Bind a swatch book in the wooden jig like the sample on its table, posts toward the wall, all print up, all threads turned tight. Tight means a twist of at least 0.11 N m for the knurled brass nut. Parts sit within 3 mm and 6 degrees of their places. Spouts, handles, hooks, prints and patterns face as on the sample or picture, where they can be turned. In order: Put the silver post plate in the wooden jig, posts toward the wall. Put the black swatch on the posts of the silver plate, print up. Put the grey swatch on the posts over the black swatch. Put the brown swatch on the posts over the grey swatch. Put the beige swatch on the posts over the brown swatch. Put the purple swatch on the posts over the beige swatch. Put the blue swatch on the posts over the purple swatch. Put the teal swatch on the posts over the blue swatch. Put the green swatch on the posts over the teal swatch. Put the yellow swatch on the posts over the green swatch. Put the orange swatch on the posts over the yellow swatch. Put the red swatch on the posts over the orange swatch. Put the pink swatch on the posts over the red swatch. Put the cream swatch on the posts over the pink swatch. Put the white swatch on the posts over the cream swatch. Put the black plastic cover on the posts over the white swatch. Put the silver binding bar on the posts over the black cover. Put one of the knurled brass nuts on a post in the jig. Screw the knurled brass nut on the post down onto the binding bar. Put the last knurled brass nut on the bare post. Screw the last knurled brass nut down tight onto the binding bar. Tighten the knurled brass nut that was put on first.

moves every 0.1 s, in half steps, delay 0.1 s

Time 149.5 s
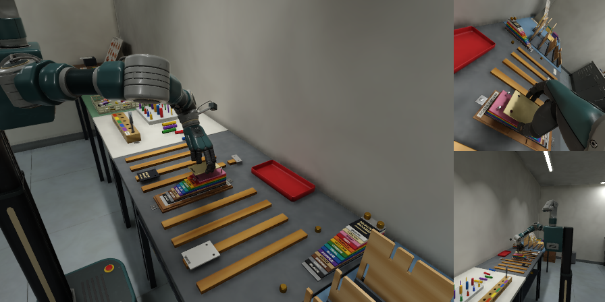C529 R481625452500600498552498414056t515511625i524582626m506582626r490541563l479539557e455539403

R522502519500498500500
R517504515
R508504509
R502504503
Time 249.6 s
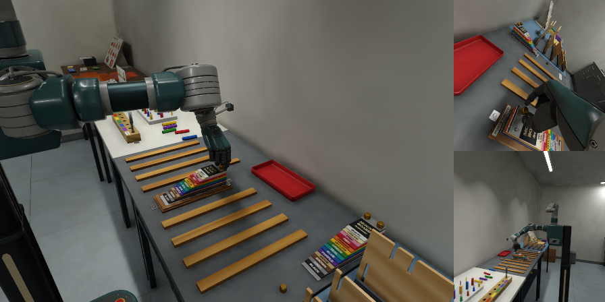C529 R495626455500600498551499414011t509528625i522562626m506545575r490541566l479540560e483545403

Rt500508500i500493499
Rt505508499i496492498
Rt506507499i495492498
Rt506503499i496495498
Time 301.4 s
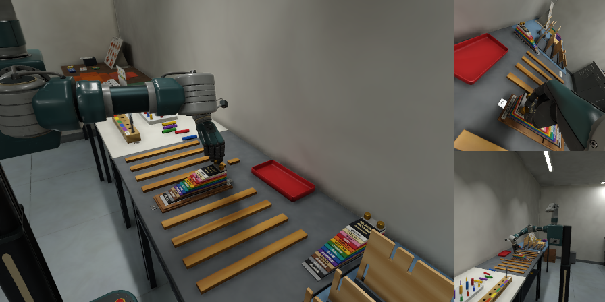C529 R490626463500600498552499414003t510534625i519560625m507544574r490540566l479539560e481550410

Rt504500500i498501500
Rt503497500i499504500
Rt502496500i499505500
Rt500497500i502504500
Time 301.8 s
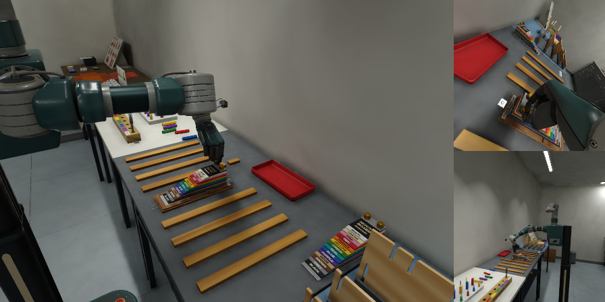C529 R490626464500600498552499414006t514532625i515561625m507545574r490540566l479539560e481550410

Rt493500500i507501500
Rt488503500i511497500
Rt487506500i511494500
Rt493507500i507494500
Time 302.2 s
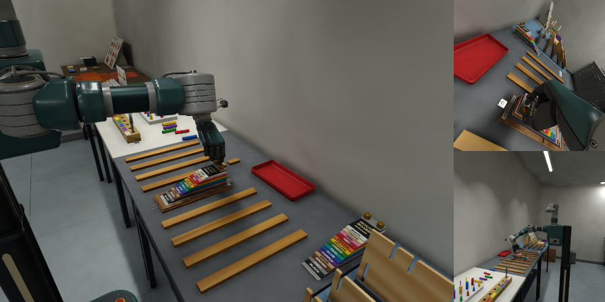C529 R490626464500600498552499414010t511530625i520565625m507545574r490540566l479539560e481550410

Rt500508499i501493499
Rt506509499i496492498
Rt507508499i495492498
Rt506504500i496496499
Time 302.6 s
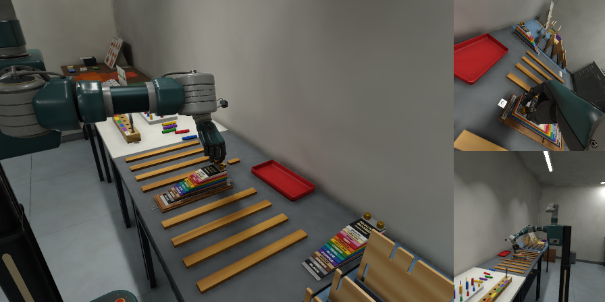C529 R490626464500600498552499414000t504539625i527556625m507545574r490540566l479539560e481550410

Rt506503500
Rt507503499i496497498
Rt508503498i496497498
Rt508504498i495497498
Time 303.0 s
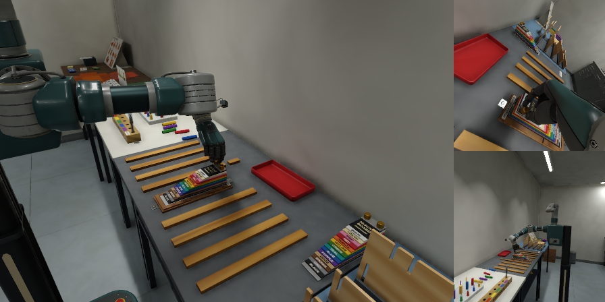C529 R490626463500600498552499414000t506537625i524557625m507545574r490540566l479539560e481550410

Rt509505498i495496498
Rt509506498i496495498
Ri497495498
Rt507507498
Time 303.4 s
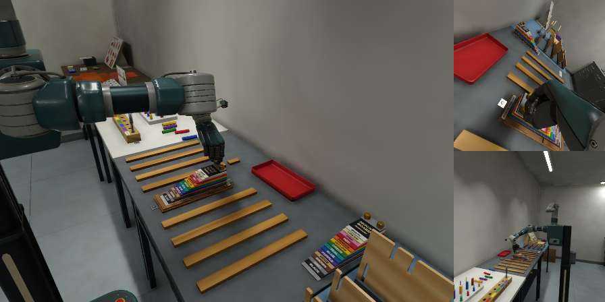C529 R490626463500600498552499414003t511534625i518560625m507545574r490540566l479539560e481550410

Rt504499500i499503500
Rt503496500i499505500
Rt501496500i500505500
Rt495498500i504503500
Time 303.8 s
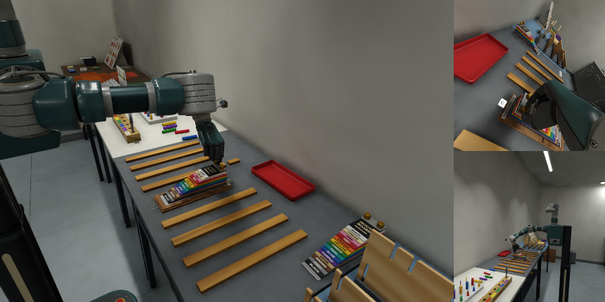C529 R490626463500600498552499414007t515532625i515562625m507545574r490540566l479539560e481550410

Rt489502500i510499500
Rt486505500i512495500
Rt491507500i509493500
Rt498507500i503493500
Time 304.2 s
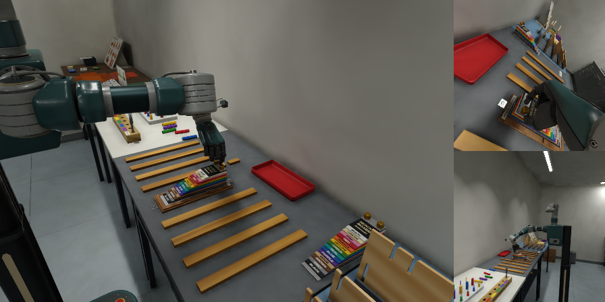C529 R490626464500600498552499414008t506531625i525563625m507545574r490540566l479539560e481550410

Rt504508499i497493499
Rt506508499i495492498
Rt506505500i496495499
Rt506503500i497496499
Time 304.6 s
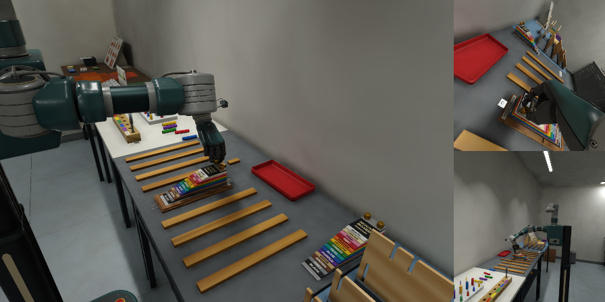C529 R490626463500600498552499414000t504539625i526556625m507545574r490540566l479539560e481550410

Rt507503499
Rt508503499i497497498
Rt508504498i495497498
Rt509504498i495496498
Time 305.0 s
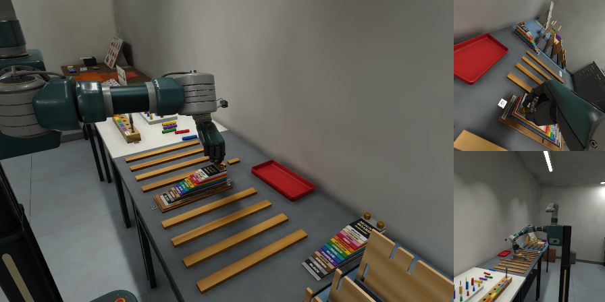C529 R490626463500600498552499414000t506537625i524557625m507545574r490540566l479539560e481550410

Rt509505498i495496498
Rt508506498i496495498
Rt508507498
Rt504500500i498502500
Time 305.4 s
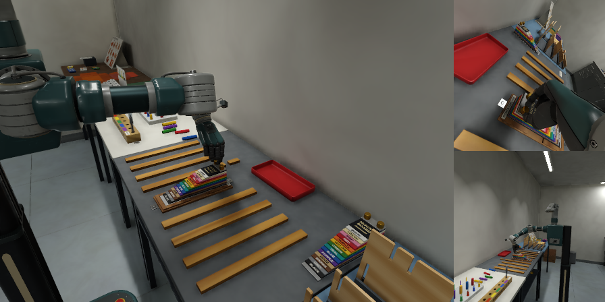C529 R490626463500600498552499414003t511534625i518560625m507545574r490540566l479539560e481550410

Rt503497500i499505500
Rt502496500i499505500
Rt498497500i503504500
Rt492500500i508500500
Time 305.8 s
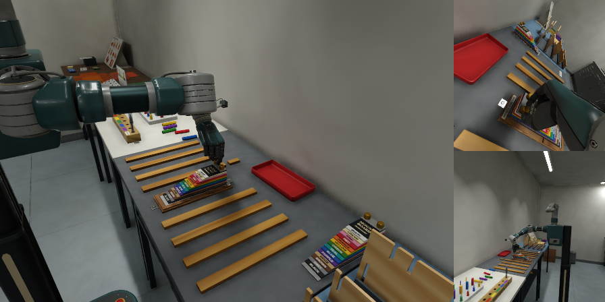C529 R490626464500600498552499414009t516531625i515564625m507545574r490540566l479539560e481550410

Rt487504500i512496500
Rt488507500i511494500
Rt494507500i505493500
Rt501508499i499493499
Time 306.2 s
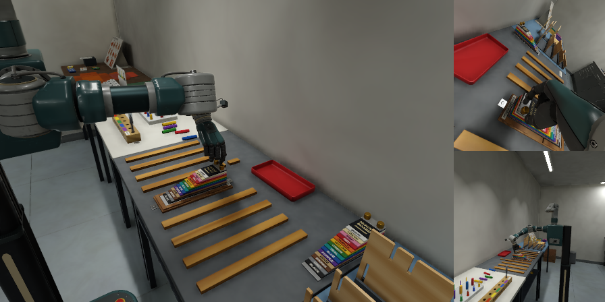C529 R490626464500600498552499414006t504532625i527562625m507545574r490540566l479539560e481550410

Rt506509499i495492498
Rt508506500
Ri497496499
Rt507503500i497496499
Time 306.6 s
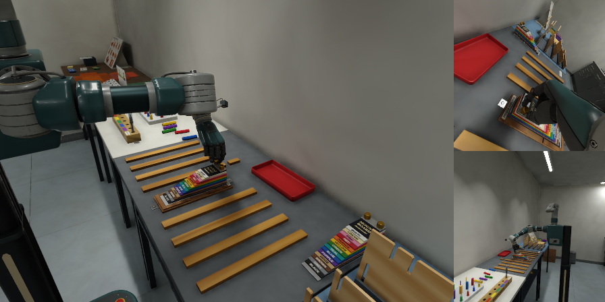C529 R490626463500600498552499414000t504539625i526556625m507545574r490540566l479539560e481550410

Rt507503499i496497499
Rt508503498i496496498
Rt508503498i495496498
Rt509504498i495496498
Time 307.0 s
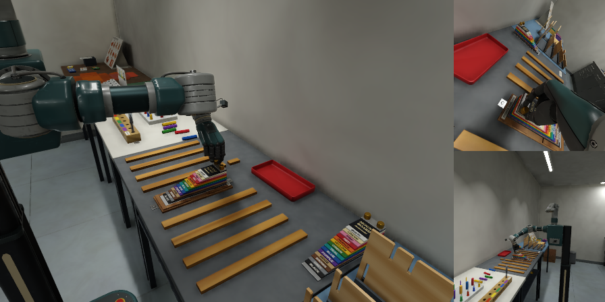C529 R490626463500600498552499414000t507537625i522558625m507545574r490540566l479539560e481550410

Rt509505498i496495498
Rt508507498
Rt505500500i498501500
Rt504498500i499503500
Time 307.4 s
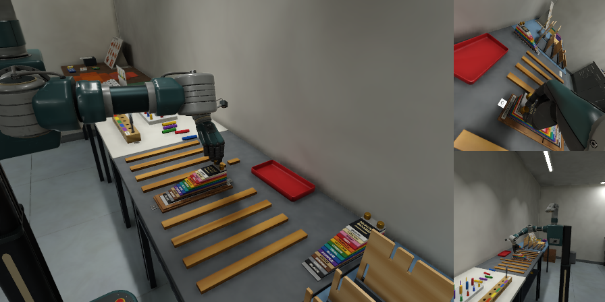C529 R490626463500600498552499414004t512533625i517560625m507545574r490540566l479539560e481550410

Rt504496500i499505500
Rt500497500i500504500
Rt494499500i505502500
Rt488503500i510498500
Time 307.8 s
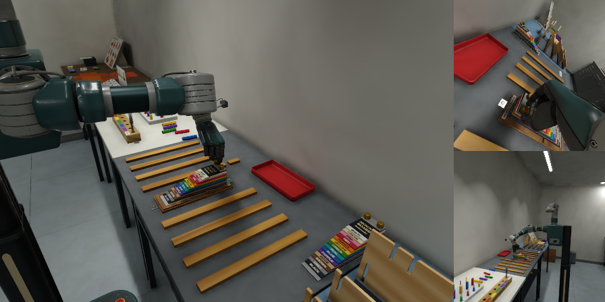C529 R490626464500600498552499414009t516530625i515563625m507545574r490540566l479539560e481550410

Rt487506500i512495500
Rt492507500i508494500
Rt499507499i502493499
Rt505508499i497492498
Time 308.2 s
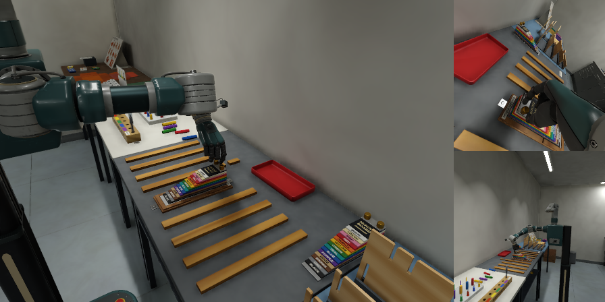C529 R490626464500600498552499414004t502534625i528561625m507545574r490540566l479539560e481550410

Rt506508499i495492498
Rt506504500i496495499
Rt506503500i497496499
Rt507503500i497497499
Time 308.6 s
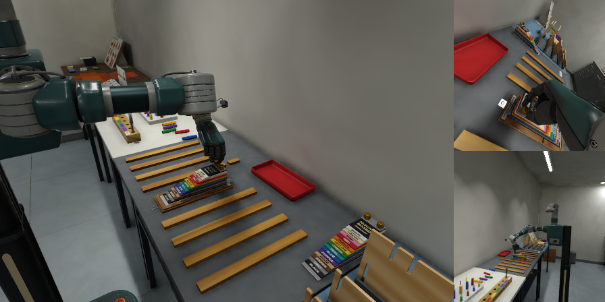C529 R490626463500600498552499414000t504539625i525556625m507545574r490540566l479539560e481550410

Rt508503499i496497498
Rt509503499i496497498
Rt509504498i495496498
Rt509505498i495495498
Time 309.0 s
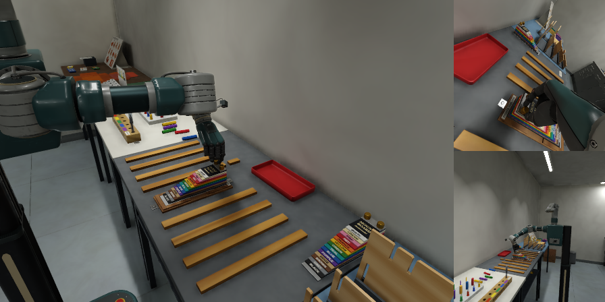C529 R490626463500600498552499414001t508536625i522559625m507545574r490540566l479539560e481550410

Rt508506498
Rt507507498
Rt504499500i499502500
Rt504496500i499505500
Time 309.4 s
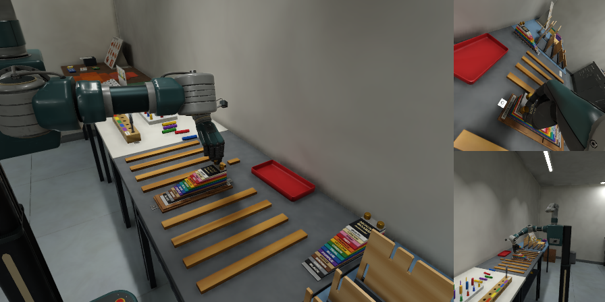C529 R490626463500600498552499414004t513533625i516560625m507545574r490540566l479539560e481550410

Rt502496500i499505500
Rt497498500i503504500
Rt490501500i509500500
Rt487505500i512496500
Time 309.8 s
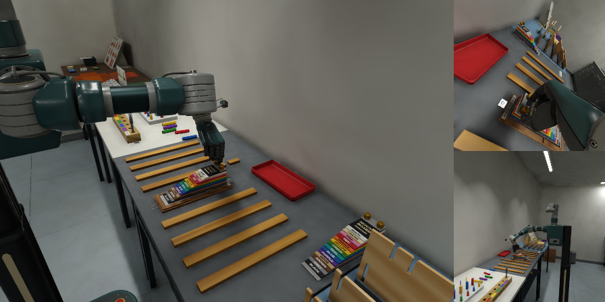C529 R490626464500600498552499414010t515529625i516565625m507545574r490540566l479539560e481550410

Rt489507500i511494500
Rt496508500i504493500
Rt503508499i498492499
Rt507509499i495492498
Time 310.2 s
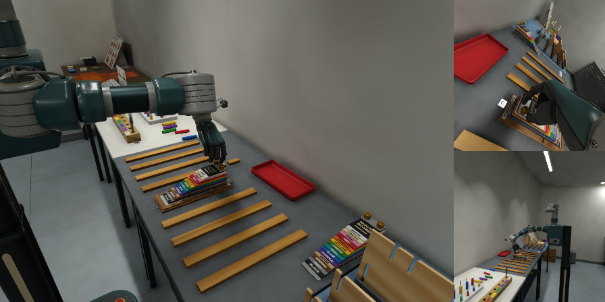C529 R490626464500600498552499414002t502535625i529560625m507545574r490540566l479539560e481550410

Rt507505500
Rt506503500i497496499
Rt507503499i497496498
Rt507503499i496497499
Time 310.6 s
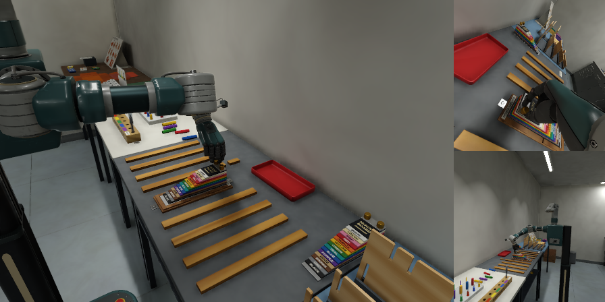C529 R490626463500600498552499414000t505539625i525556625m507545574r490540566l479539560e481550410

Rt508503498i495497498
Rt509503498i495496498
Rt509504498i495496498
Rt509506498i496495498
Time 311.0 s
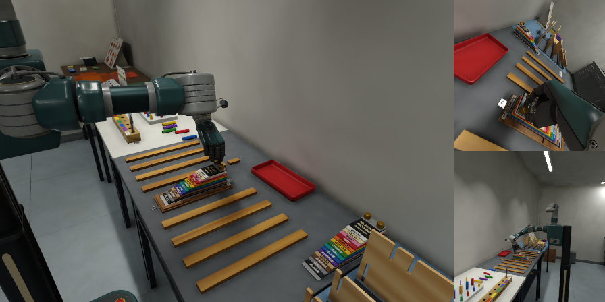C529 R490626463500600498552499414001t508535624i520559625m507545574r490540566l479539560e481550410

hold
Rt505500500i498501500
Rt504497500i499504500
Rt503496500i499505500
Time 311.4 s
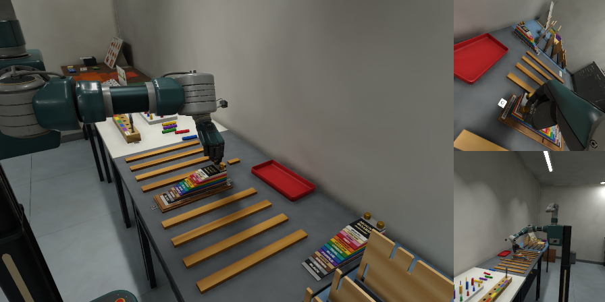C529 R490626463500600498552499414005t514533625i516560625m507545574r490540566l479539560e481550410

Rt499497500i502504500
Rt493500500i507501500
Rt487504500i511497500
Rt487507500i511494500
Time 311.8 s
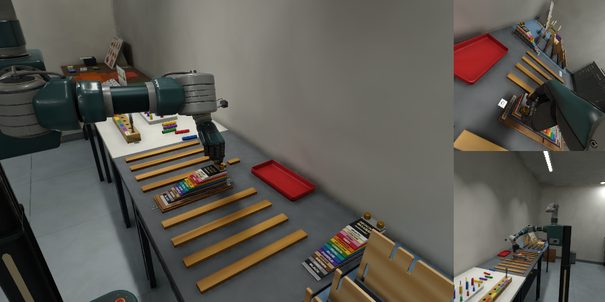C529 R490626464500600498552499414010t514529625i518565625m507545574r490540566l479539560e481550410

Rt493507500i507494500
Rt500507499i500493499
Rt506508499i496492498
Rt507507499i495492498
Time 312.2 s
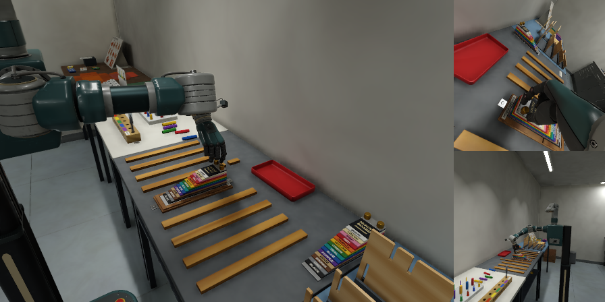C529 R490626464500600498552499414000t502537625i528558625m507545574r490540566l479539560e481550410

Rt506503500i497496499
Rt506503500i497496499
Rt507503500i497497499
R497500502t508503499i496497498
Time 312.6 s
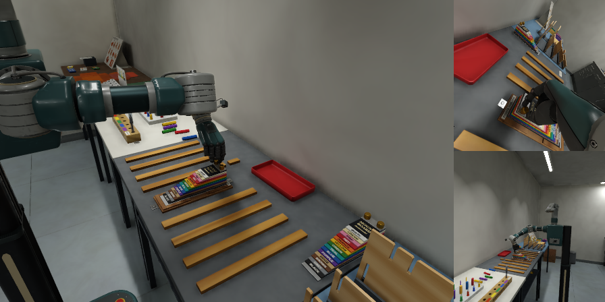C529 R490626463500600498552499414000t505539625i525556625m507545574r490540566l479539560e481550409

Rt509503499i495497498
Rt510504498i495496498
Ri495495498
Rt509506498
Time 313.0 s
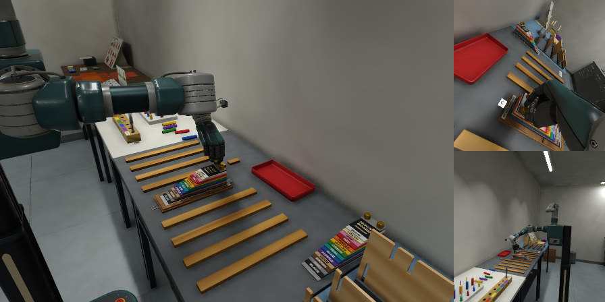C529 R490626464500600498552499414002t509535625i520560625m507545574r490540566l479539560e481550410

hold
Rt504498500i499502500
Rt502495500i499505500
Rt500496500i500505500
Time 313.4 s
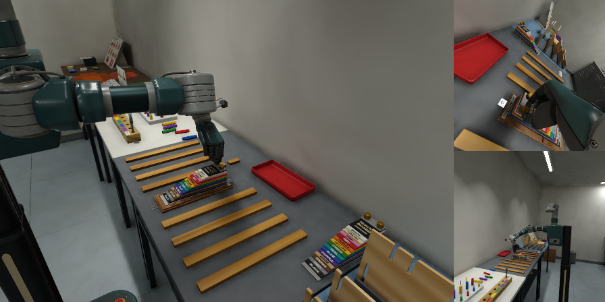C529 R490626464500600498552499414004t515533625i516561625m507545574r490540566l479539560e481550410

Rt495498500i504503500
Rt490502500i510499500
Rt487505500i512495500
Rt491507500i509493500
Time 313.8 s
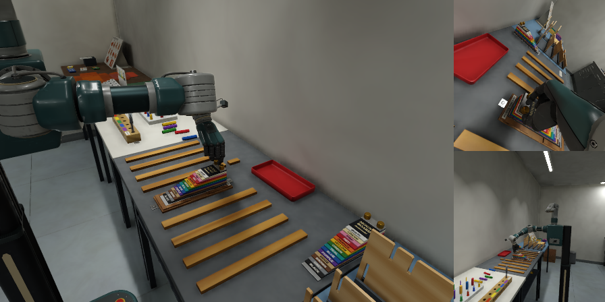C529 R490626464500600498552499414010t511530625i520565625m507545574r490540566l479539560e481550410

Rt497507500i503493500
Rt504508499i498492499
Rt506508499i495492498
Rt507505500i496495499
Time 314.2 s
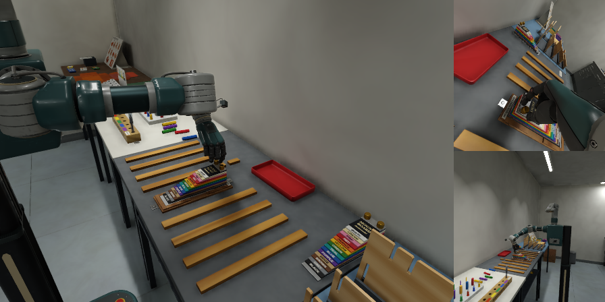C529 R490626464500600498552499414000t503538625i528557625m507545574r490540566l479539560e481550410

Rt506503500
Rt507503499i497496498
Rt507503499i496497498
Rt508503498i495497497
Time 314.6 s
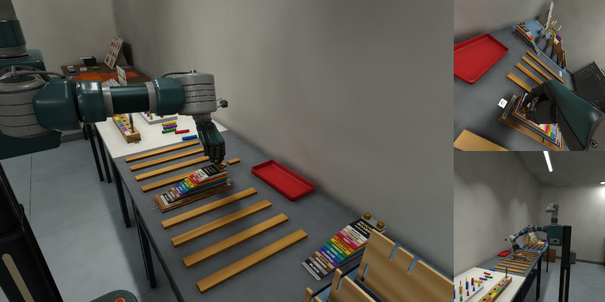C529 R490626464500600498552499414000t506538625i525557626m507545574r490540566l479539560e481550410

Rt509504498i495496498
Ri495495498
Rt508506498i496495498
Rt507507498i498494498
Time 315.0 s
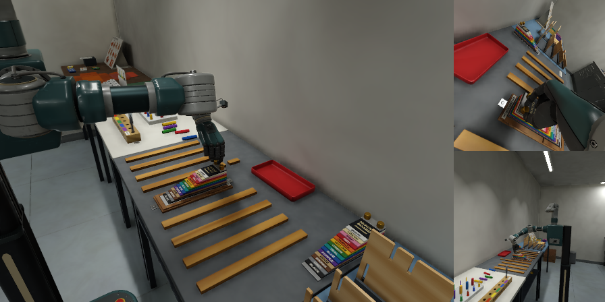C529 R490626464500600498552499414003t510534625i520560625m507545574r490540566l479539560e481550410

Rt504499500i499501500
Rt502497500i499504500
Rt502496500i499505500
Rt498497500i502504500
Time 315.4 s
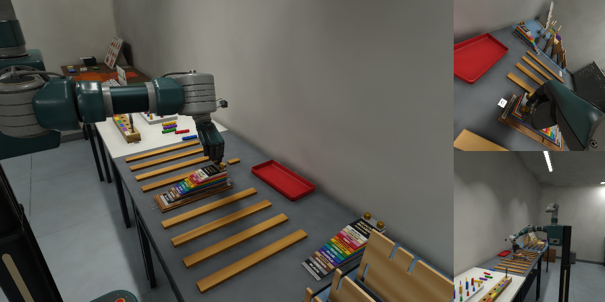C529 R490626464500600498552499414006t515532625i516562625m507545574r490540566l479539560e481550410

Rt492500500i508500500
Rt487504500i512496500
Rt488507500i511494500
Rt494507500i505493500
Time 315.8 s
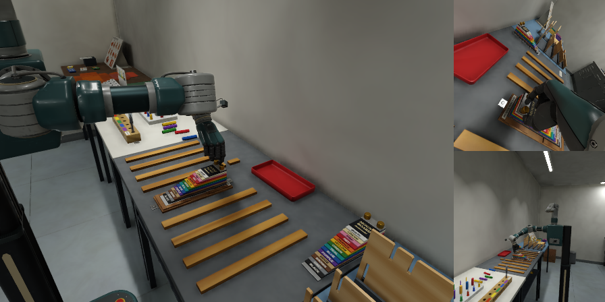C529 R490626464500600498552499414009t508530625i523564625m507545574r490540566l479539560e481550410

Rt501508499i499493499
Rt506508499i495492498
Rt508505500
Rt506503500
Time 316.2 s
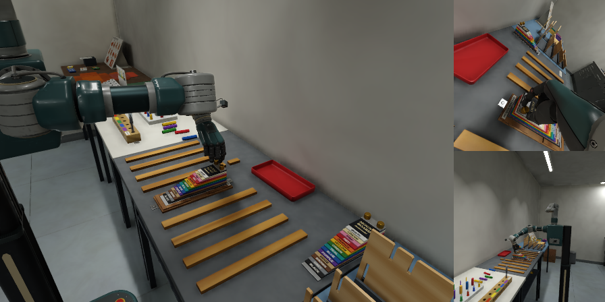C529 R490626464500600498552499414000t503538625i527557625m507545574r490540566l479539560e481550410

Rt506503500i497496499
Rt507503499i497497499
Rt508503498i496497498
Rt509504498i495496498
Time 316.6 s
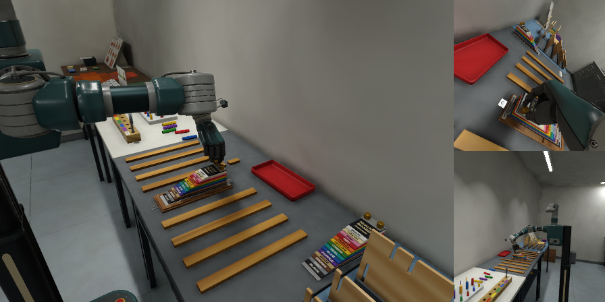C529 R490626464500600498552499414000t506537625i524558625m507545574r490540566l479539560e481550410

Rt509504498i495496498
Rt508505498i495495498
Rt508506498
Rt505500500i498501500
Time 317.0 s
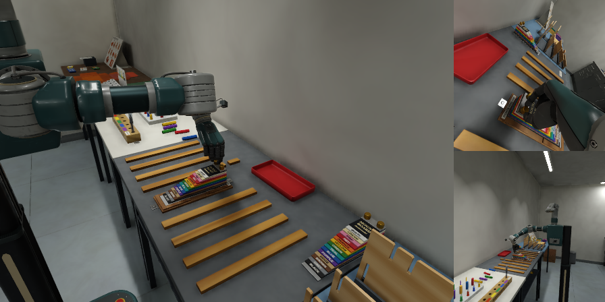C529 R490626464500600498552499414003t511534624i518560625m507545574r490540566l479539560e481550410

Rt504498500i499503500
Rt503496500i499505500
Rt500497500i500504500
Rt494499500i506502500
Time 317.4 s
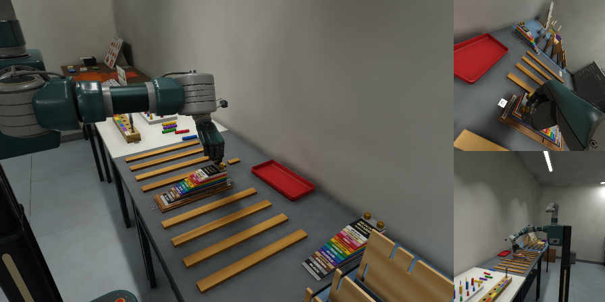C529 R490626464500600498552499414007t516531625i515563625m507545574r490540566l479539560e481550410

Rt489502500i511498500
Rt487506500i512494500
Rt492507500i508493500
Rt498508500i501493499
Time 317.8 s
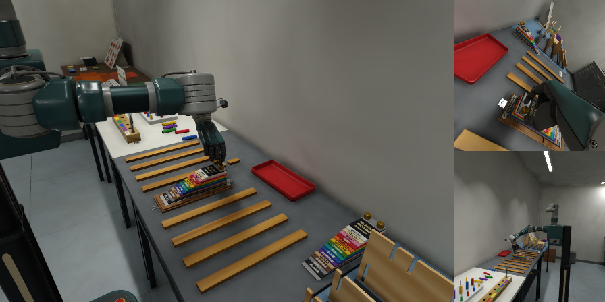C529 R490626464500600498552499414007t506532625i526563625m507545574r490540566l479539560e481550410

Rt504508499i496492498
Rt507508499i495492498
Rt507504500i497496499
Ri497496499
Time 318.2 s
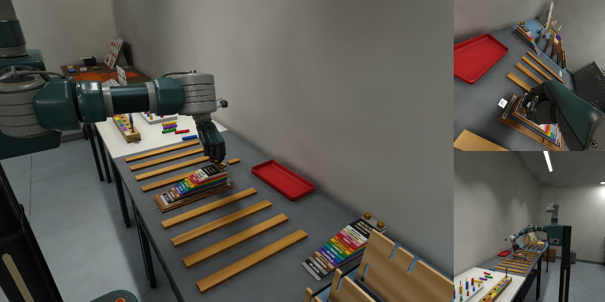C529 R490626464500600498552499414000t504539625i526556625m507545574r490540566l479539560e481550410

Rt507503499i497497498
Rt508503499i496497498
Rt509503498i495497498
Rt509504499i495496499
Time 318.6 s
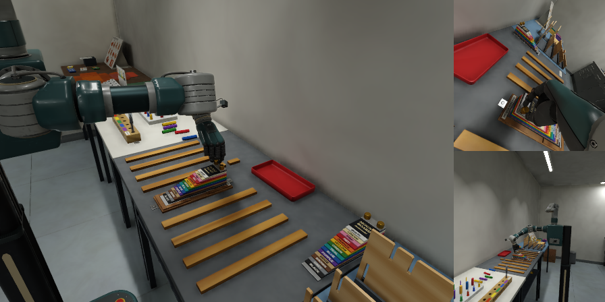C529 R490626464500600498552499414000t507537625i523558625m507545574r490540566l479539560e481550410

Rt509505498i495495498
Rt509506498i496495498
hold
Rt505498500i499502500
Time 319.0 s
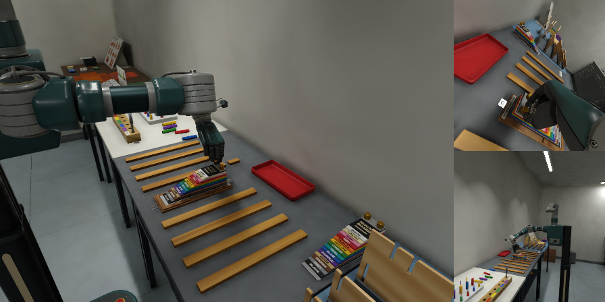C529 R490626464500600498552499414003t511534625i517560625m507545574r490540566l479539560e481550410

Rt504496500i499505500
Rt503495500
Rt497497500i503503500
Rt491501500i509500500
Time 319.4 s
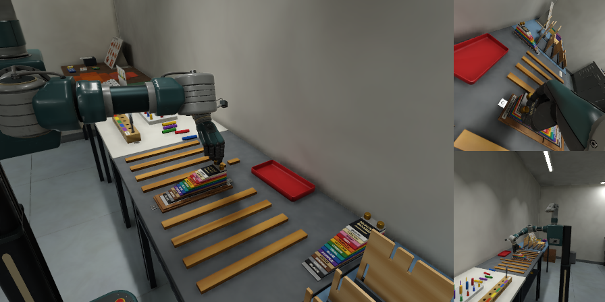C529 R490626464500600498552499414009t516530625i515564625m507545574r490540566l479539560e481550410

Rt487505500i512496500
Rt489507500i511494500
Rt495507500i504493500
Rt502508499i498493499
